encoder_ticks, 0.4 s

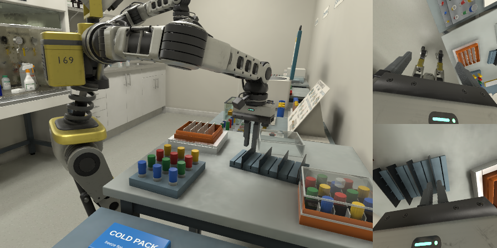R joints 91 84 -104 101 -92 77 -11, 374 -456 68, 0 0 -100, -46 89 0, 12. L joints 119 18 -90 89 117 -99 73, 402 27 326, 0 0 -100, 0 -100 0, 110. Torso joints 441. Base. Camera -175 -983 337, 50 82 -28, 86 -51 3
3081,3008,870,3192,1000,2928,1922,12,3397,2249,1022,3062,3382,927,2884,110,441,0,0,2048

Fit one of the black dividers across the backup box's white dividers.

3067,3001,863,3186,995,2908,1925,12,3396,2248,1022,3061,3382,927,2884,110,441,0,0,2048
